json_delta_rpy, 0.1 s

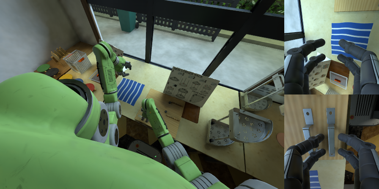R 359 119 80, 0 0 -100, -100 -1 0, 26, tips 19 -21 147, 18 21 147, -18 21 147, -18 -21 147. L 511 368 395, 49 -11 -87, -87 -3 -49, 27, tips 18 21 147, 18 -21 147, -18 -21 147, -18 21 147. Base. Camera 94 33 898, 47 24 -85, 45 -89 0

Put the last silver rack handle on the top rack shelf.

{"right": {"position": {"x": 0.3, "y": -0.3, "z": -6.4}}}
